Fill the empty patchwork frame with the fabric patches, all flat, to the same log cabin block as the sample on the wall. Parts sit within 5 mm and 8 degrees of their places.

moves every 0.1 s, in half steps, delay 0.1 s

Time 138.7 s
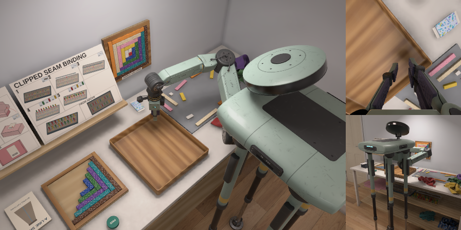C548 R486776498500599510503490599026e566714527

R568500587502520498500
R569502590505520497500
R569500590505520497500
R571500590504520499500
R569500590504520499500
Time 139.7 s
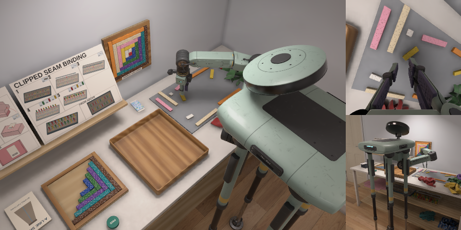C548 R523776546506599515538483591026e607717522

R566500587505518497500
R566500587505518497500e524510491
R569500590504518499500
R569500590504520499500
R568500587505520497500
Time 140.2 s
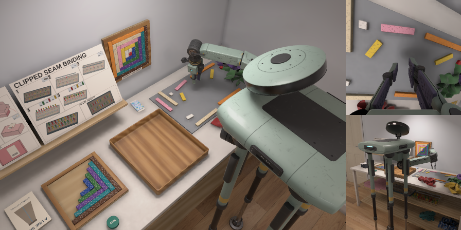C548 R541776570510598516553481583026e615719519

R569500590505520497500
R566500587502518498500
R566498587502518498500
R568500587505518497500
R566500587505518497500
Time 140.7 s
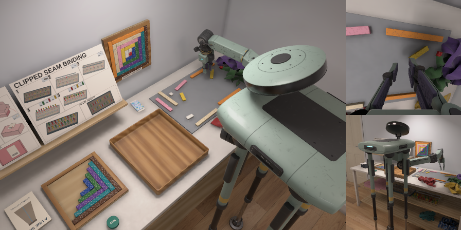C548 R560776594515598515566478571026e615721520

R567508589502520498500
R564516585502518498500
R567534581504518499500
R562546576504518499500
R549546559503516496500
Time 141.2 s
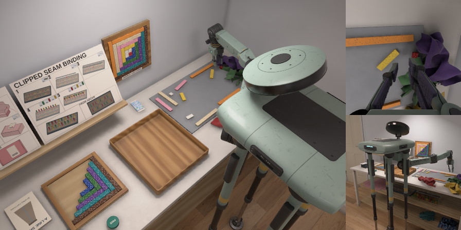C548 R579781616519597513578477558026e606726525

R534538542503514496500
R519524524
R507512514502504498500
R501504506
hold
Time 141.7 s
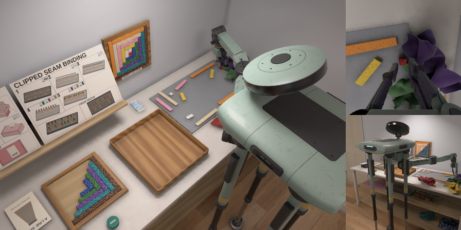C548 R586788625521597512583475551026e595733530

R498500500502500500500
hold
hold
R504510503
R507518506500498500500
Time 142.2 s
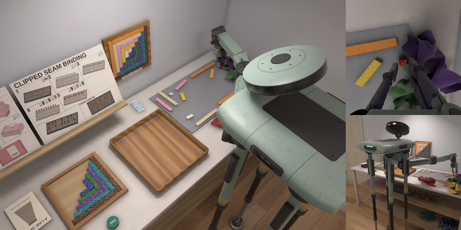C548 R586789625521597513583475550026e596732529

R505522503
R502520498
R502522498
R502522500
R500516500
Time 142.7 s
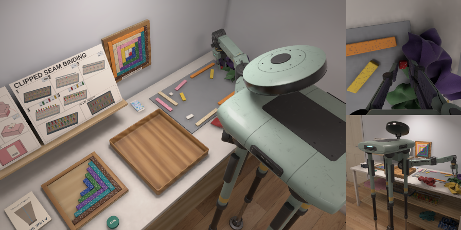C548 R587795625521597513582475551026e597735530

R500508500500498500500
R496502497497490504500
R491500492494482507500
R486500489492474511500
R484500487491468513500
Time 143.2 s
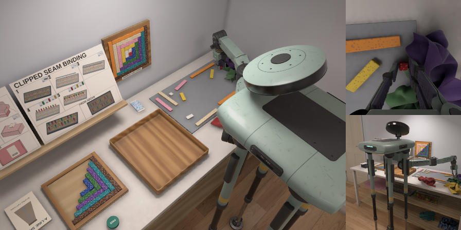C548 R586796624517598513578479559026e598736529

R485498485489466512500
R487498483488466510500
R485498483488466510500
R487498483488468510500
R491498486488472508500
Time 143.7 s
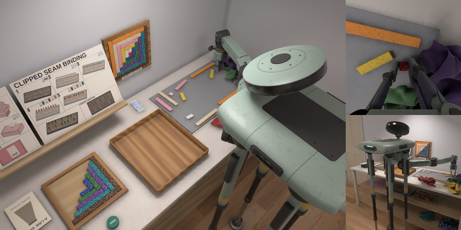C548 R582795620504600505556493582026e601737529

R492500488491478504500
R495502493495486503500
hold
hold
hold
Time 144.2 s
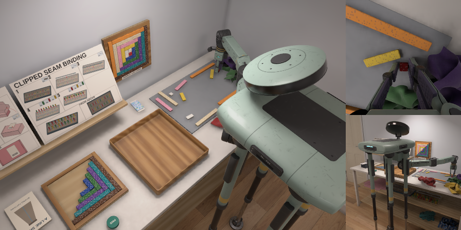C548 R581796618500600501545500589026e599737529

R500500500500500500485
hold
hold
hold
hold
hold
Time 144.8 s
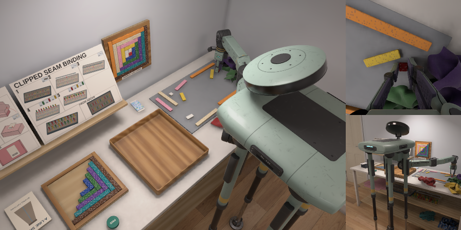C548 R581796618500600501545500590021e599737529

hold
hold
hold
hold
R500480500
R498458498
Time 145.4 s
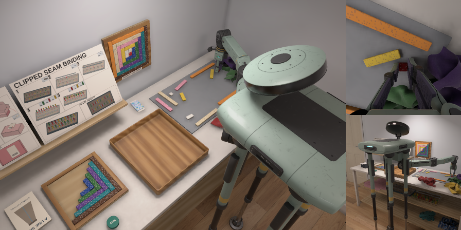C548 R581796618500600501545500590020e599737529

R489444485
R475444470498502500500
R463440453498504500500
R451436441
R441448429500504502500
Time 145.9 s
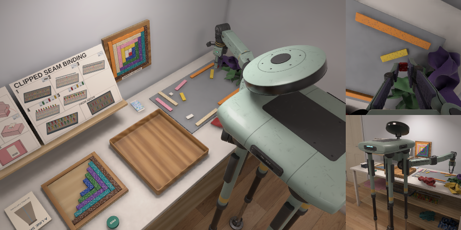C548 R576782612500600501546499589020e604730526

R435468421498504502500
R429488416498504502500
R428496414498504502500e525500489
R429500416498504502500e518498490
R428502414498504502500e509494494
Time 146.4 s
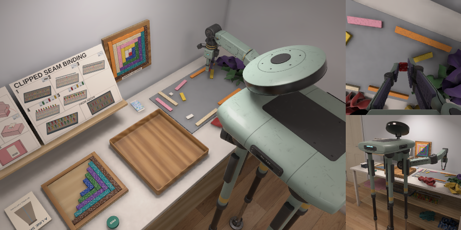C548 R559774591501600501549499587020e615724521

R429500416498504502500e503492496
R429500416498504502500e496496501
R428500416498504500500
R426500413498504500500
R429500416498504502500
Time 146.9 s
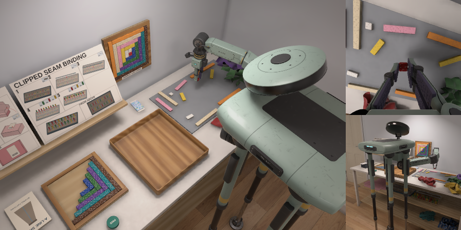C548 R540774568501600501552499585020e616722520

R429500416498504502500
R428502414498504502500
R428500414500504500500
R431500418500504500500
R429500416500504502500
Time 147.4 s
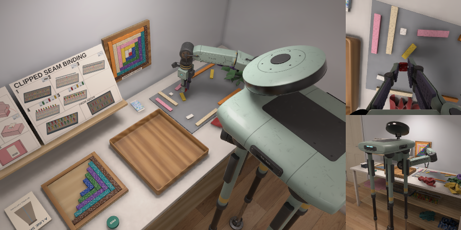C548 R521774545501600501555499583020e608719522

R431500416498504502500
R429500416498504502500
R428500416500504500500
R431500416500504500500
R430500414
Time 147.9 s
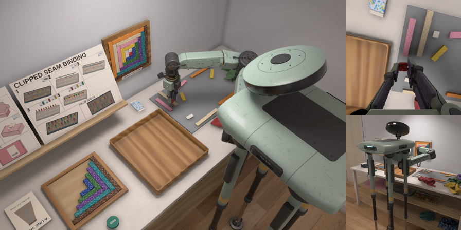C548 R502774522501600501559499581020e592714526

R429500416498504502500e418500510
R429500416e411524514
R431500418500504502500e411524508
R430500414500504500500
R430500414500504500500
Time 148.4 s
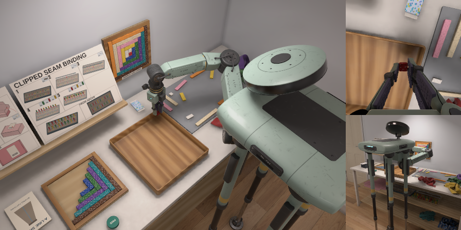C548 R484774500500600500561500579020e569715528

R429500416500504502500
R429500416500504502500
R431498416500504502500
R431500416500504502500
R431500416500504502500
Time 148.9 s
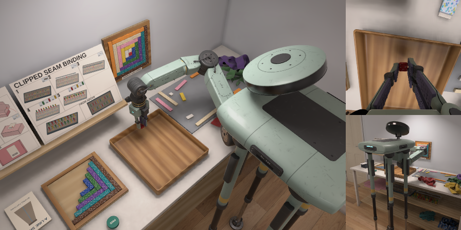C548 R465774477501600500564499577020e543712521

R429500416500504502500
R429500416500504502500
R431500418500504500500
R429500416500504502500
R431500416500504502500
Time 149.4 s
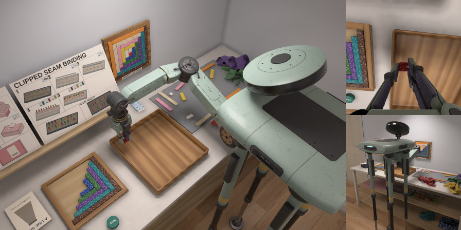C548 R446774454501600500567499574020e519712506

R429498416500504502500
R431500418500504502500
R429500416500504502500
R431502416502504502500
R431508418502504502500
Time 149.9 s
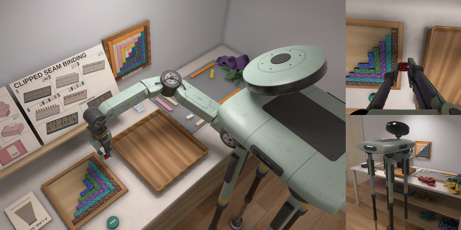C548 R427774431501600500570499571020e499715484

R431518420
R434538423500504502500
R442554433
R455558450499504504500
R470550467
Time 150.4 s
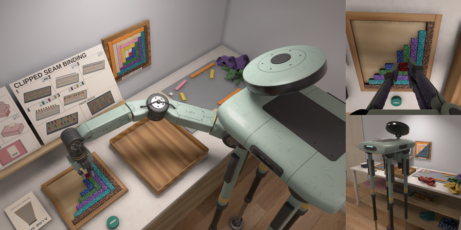C548 R410781409502600500572499569020e487724455

R481532482500502502500
R489516492
R496506499
hold
hold
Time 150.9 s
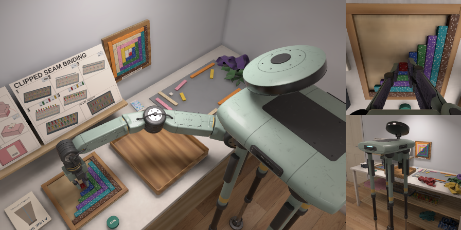C548 R405789404500600500574500568020e485729447

hold
R498508502
R495514503
R497516504
R502512502
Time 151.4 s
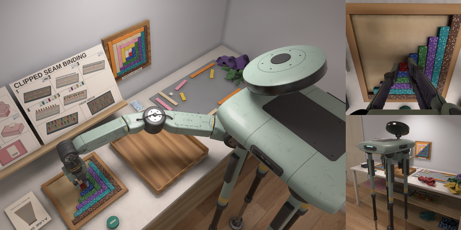C548 R405791405500600500574500568020e485730447

R508510500
R510506500
R508502500
hold
hold
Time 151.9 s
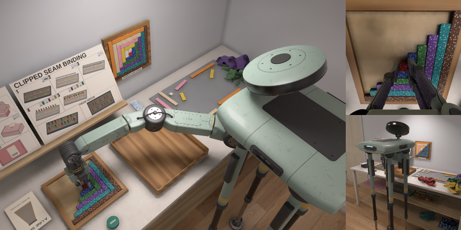C548 R407793405500600500574500568020e485730450

hold
R500500500500500500510
R500500500500500500508
hold
hold
R500492500
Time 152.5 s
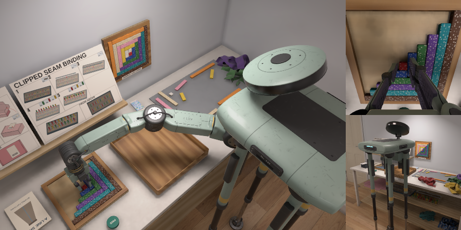C548 R407792405500600500574500568029e485730450

R500476500
R506462509500496500500
R519454526500490500500
R533450548500484500500
R546448565500480500500
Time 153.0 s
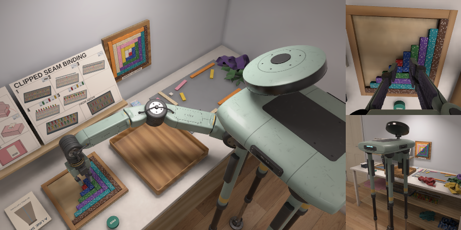C548 R409784409500600500570500571029e486726453

R556456577500476498500
R562472586500474498500
R563488591500474498500
R563498589498476498500
R565500591498474498500
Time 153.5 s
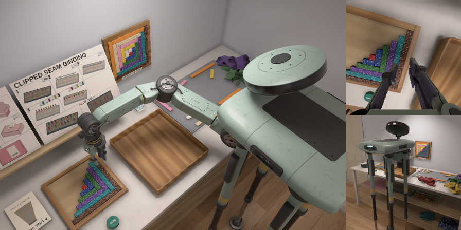C548 R424776430499600501553500585029e497717480

R565500591500474498500e563502591
R565500591500474498500e565506583
R565502591500474498500e570500576
R565502591500476498500
R563502591498476498500
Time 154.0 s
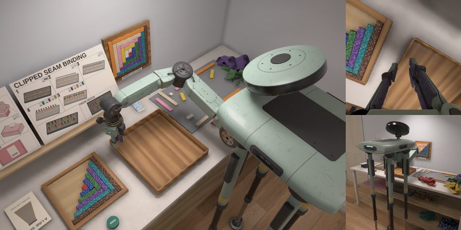C548 R442776455499600501531500595029e515716504

R563500591498474498500
R565502593500474498500
R565500591500474498500
R565500591500474498500
R563500589500476498500
